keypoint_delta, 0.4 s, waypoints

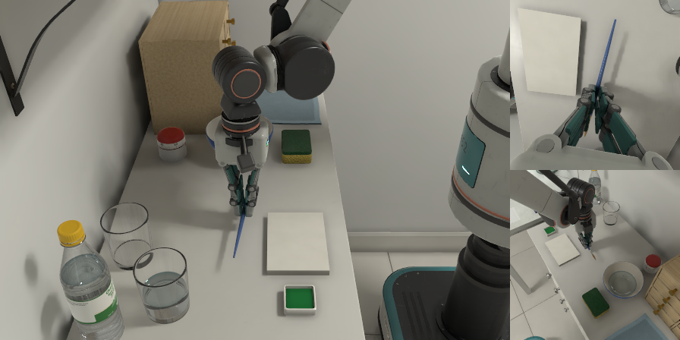R -36 592 720, 0 100 -1, -99 0 13, 8. Camera 647, -2 59 81, 100 3 0

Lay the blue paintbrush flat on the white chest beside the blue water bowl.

R499499531489499492511499508
